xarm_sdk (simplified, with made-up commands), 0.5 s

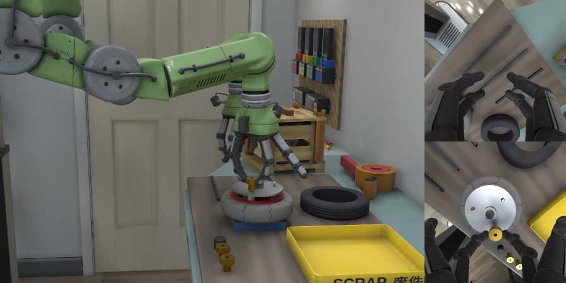R 488 -25 128, 5 5 -100, 70 -71 0, 126, tips 19 -99 131, 18 104 128, -18 19 149, -18 -19 148. L 489 226 119, -1 0 -100, 71 70 0, 39, tips 18 28 147, 18 -27 146, -18 -27 147, -18 27 146. Base. Camera 275 -1089 442, 11 97 -22, 99 -11 1
right.set_servo_cartesian([488.3, -25.3, 127.8, -179.8, -3.9, 44.4])
right.set_gripper_position(850)
right.move_thumb(18.8, -98.8, 130.8)
right.move_index(18.4, 104.1, 127.8)
right.move_middle(-18.4, 18.9, 148.9)
right.move_ring(-18.4, -19.1, 148.3)
left.set_servo_cartesian([489.0, 226.0, 119.1, -179.8, -0.3, 134.4])
left.set_gripper_position(262)
left.move_thumb(18.3, 27.7, 146.9)
left.move_index(18.4, -27.2, 146.5)
left.move_middle(-18.4, -26.8, 146.5)
left.move_ring(-18.4, 27.3, 146.4)
base.move(0.0, 0.0, 0.0)

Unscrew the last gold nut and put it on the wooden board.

right.set_servo_cartesian([487.4, -24.5, 133.0, -179.8, -3.7, 47.4])
right.move_thumb(18.8, -99.0, 130.6)
right.move_index(18.4, 105.1, 126.8)
right.move_middle(-18.4, 9.1, 145.7)
right.move_ring(-18.4, -7.7, 144.8)
left.set_servo_cartesian([488.9, 223.7, 124.4, -179.8, -0.3, 134.2])
left.set_gripper_position(263)
left.move_thumb(18.3, 27.8, 147.1)
left.move_index(18.4, -27.7, 146.2)
left.move_middle(-18.4, -27.9, 146.1)
left.move_ring(-18.4, 27.7, 146.5)
base.move(0.1, 0.1, 0.0)
